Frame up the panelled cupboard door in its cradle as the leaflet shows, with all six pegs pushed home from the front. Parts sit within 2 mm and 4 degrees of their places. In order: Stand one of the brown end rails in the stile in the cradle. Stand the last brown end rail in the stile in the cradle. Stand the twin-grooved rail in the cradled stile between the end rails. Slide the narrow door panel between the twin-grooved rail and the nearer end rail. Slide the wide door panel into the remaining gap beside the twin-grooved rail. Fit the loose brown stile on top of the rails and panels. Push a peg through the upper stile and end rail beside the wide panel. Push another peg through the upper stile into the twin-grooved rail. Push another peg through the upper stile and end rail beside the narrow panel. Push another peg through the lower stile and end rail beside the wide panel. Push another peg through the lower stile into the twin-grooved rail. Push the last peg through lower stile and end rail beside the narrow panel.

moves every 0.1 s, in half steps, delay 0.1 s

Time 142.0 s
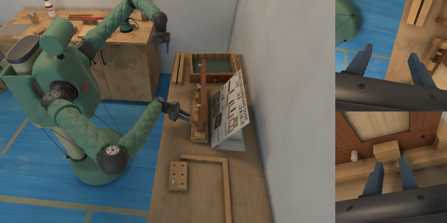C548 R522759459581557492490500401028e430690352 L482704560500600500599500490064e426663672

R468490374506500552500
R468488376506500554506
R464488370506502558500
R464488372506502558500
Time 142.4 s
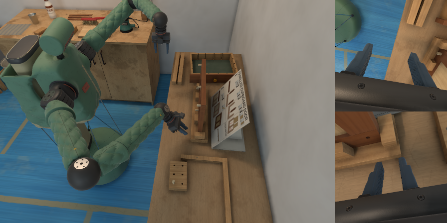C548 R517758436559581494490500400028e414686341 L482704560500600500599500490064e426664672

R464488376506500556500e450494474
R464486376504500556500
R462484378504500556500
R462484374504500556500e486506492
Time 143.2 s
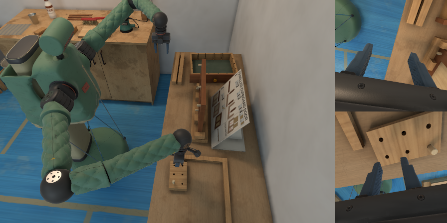C548 R502753382485599503490502401034e393687330 L482704559500600500599500490064e426664672

R474502408500500530500e514500506
R482510432498500522500
R488510460498500512500
hold
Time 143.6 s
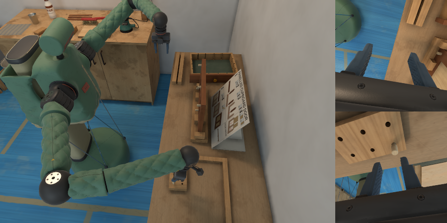C548 R498755367470595504490501401034e393687329 L482704559500600500599500490064e426664672

hold
hold
R500522500498502502500
R500546500
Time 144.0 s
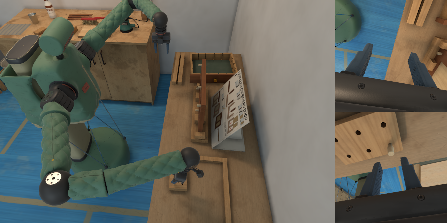C548 R498755367470595503490500401034e393688329 L482704559500600500599500490064e426664672

R498552500
R498538500
R498520502e518500508
hold
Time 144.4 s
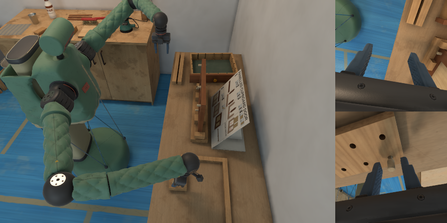C548 R498765366469595503489500401034e394691330 L482704559500600500599500490064e426664672

hold
R498496502500500500466
hold
hold
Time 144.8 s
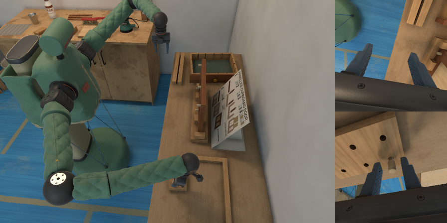C548 R498765366468595503489500401017e395690330 L482704559500600500599500490064e426664672

hold
hold
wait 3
R498484502
R498474502
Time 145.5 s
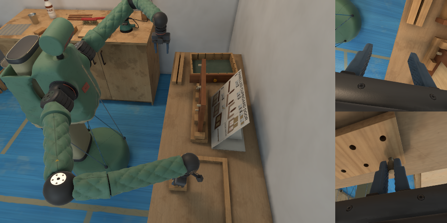C548 R498765366468595503489500401012e395690330 L482704559500600500599500490064e426664672

R498462502
R496458500
R498448500
R498442506500500498500
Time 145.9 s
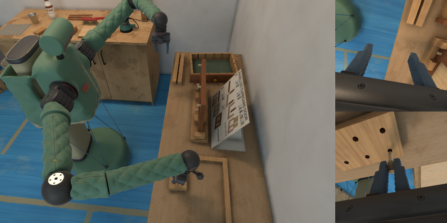C548 R498757366469595503489500401012e394689329 L482704559500600500599500490064e426664672

R496440534500502486500e492482500
R492448568500504472500e476490492
R488470602500506456500e464500486
R488496620502506446500e460516482
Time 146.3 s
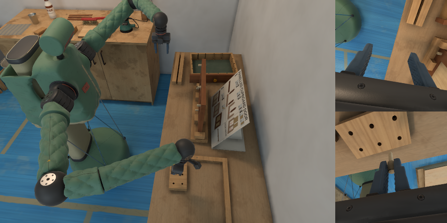C548 R497748375482598503487501401012e390687328 L482704559500600500599500490064e426664672

R492514630502508436500e460522482
R498522632504508430500e472526488
R504524632504508428500e488522494
R512522628504508428500e508518500
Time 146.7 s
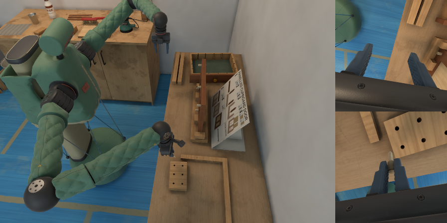C548 R497752404533594503483509402012e380692324 L482704559500600500599500490064e426664672

R522520618504508432500e534512510
R530518606502506438500
R540516602502506440500
R550518598502506442500
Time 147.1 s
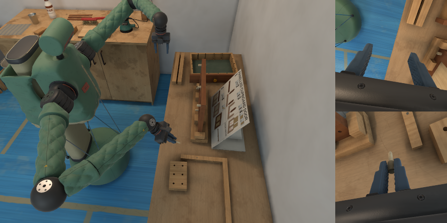C548 R502755424567575502484517403012e385693325 L482704559500600500599500490064e426664672

R560518598502506442500
R564516590502506448500
R566514580502504454500e616540562
R562510558500504464500e596532556
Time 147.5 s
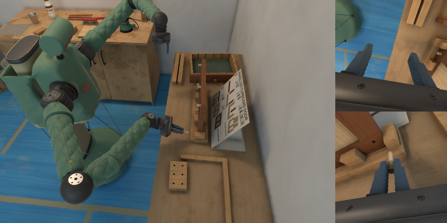C548 R516760444591542499488524404012e410701337 L482704559500600500599500490064e426664672

R556504534500502474500
R534500516500502486500
hold
hold
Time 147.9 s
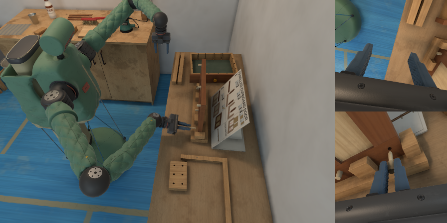C548 R524760449595531498489526404012e419704342 L482704560500600500599500490064e426664672

hold
hold
hold
hold
R500498498
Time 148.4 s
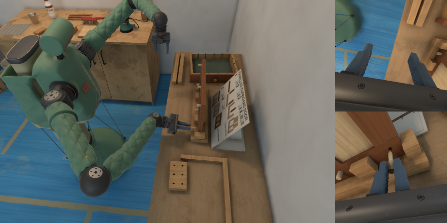C548 R524761449595531498490526404012e419704342 L482704560500600500599500490064e426664672

hold
hold
hold
R502498500
R508498500500498500500
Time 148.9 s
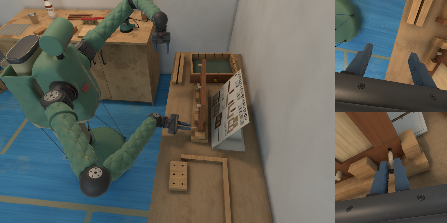C548 R524761448595531498489526404012e419704342 L482704560500600500599500490064e426664672

R512496500
R514496498
R516496498
R518498498
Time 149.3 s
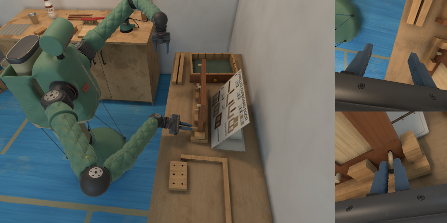C548 R526761448595531499490526404012e419704342 L482704560500600500599500490064e426664672

R522498498
R526496498
R526496498
R524496498
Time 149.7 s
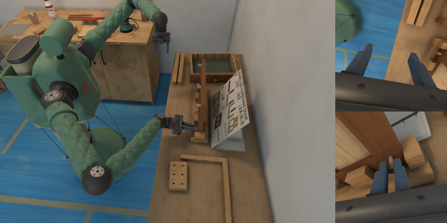C548 R532761447595531499490526404012e421704343 L482704560500600500599500490064e426664672

hold
R504496500
hold
hold
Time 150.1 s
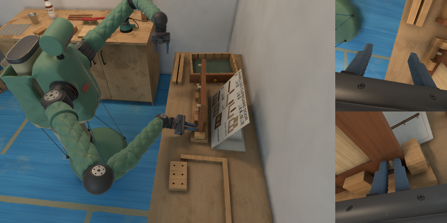C548 R534761447595531499490526404012e422704344 L482704560500600500599500490064e426664672

R504496500500500500511
Re510496508
hold
hold
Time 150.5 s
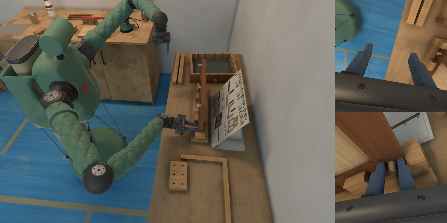C548 R534761447595532499490526404023e422704344 L482704560500600500599500490064e426664672

hold
hold
R472498502
R444490508
R432458520496500502500
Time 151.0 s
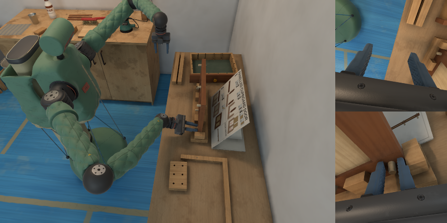C548 R533761447595532499490526404023e421704344 L482704560500600500599500490064e426664672

R446418532492500504500e506454508
R460390542486500506500e520430522
R470376546482500508500e524418528
R476374548482500510500e526416534
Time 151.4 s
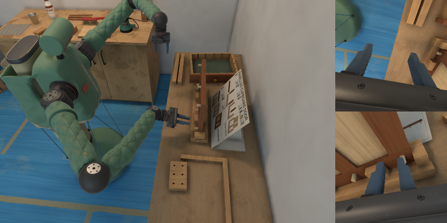C548 R522747453594534497490520403023e420695343 L482704559500600500599500490064e426663672

R476368552482498510540e526408542
R474372554482500510540
R472376556482500510540
R470376562488500506540
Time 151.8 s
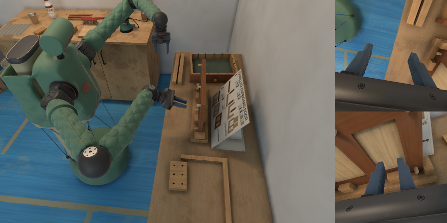C548 R516719464591540492489505401041e425673353 L482704560500600500599500490064e426664672

R470378564492500504500e522418556
R472394560e520428552
R474404558e518438550
R476422550e516454542
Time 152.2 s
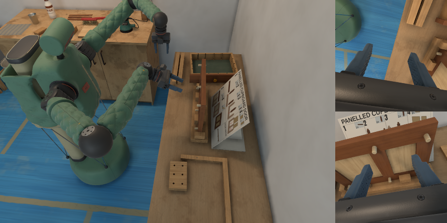C548 R510696477590542490489500401070e428657363 L482704560500600500599500490064e426663672

R480440540
R488462522
hold
hold
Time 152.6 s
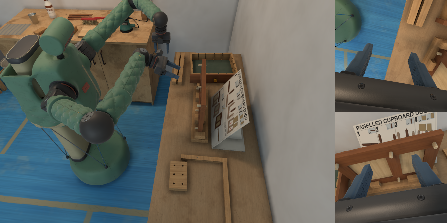C548 R507686485590542490489500401070e429651368 L482704560500600500599500490064e426664672

hold
hold
hold
R496496498
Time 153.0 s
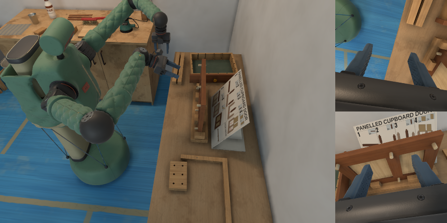C548 R508686484590542490489500401070e429651368 L482704560500600500599500490064e426664672

hold
hold
hold
hold
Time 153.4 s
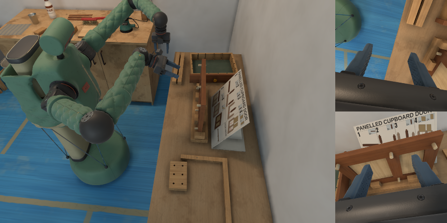C548 R507685484590542490489500401070e429651367 L482704560500600500599500490064e426664672

hold
hold
hold
hold
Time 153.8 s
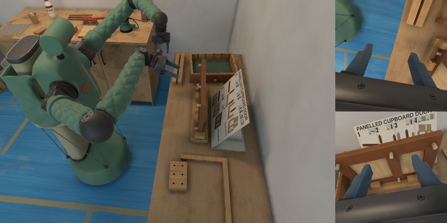C548 R507685484590542490489500401070e429651367 L482704560500600500599500490064e426664672

done
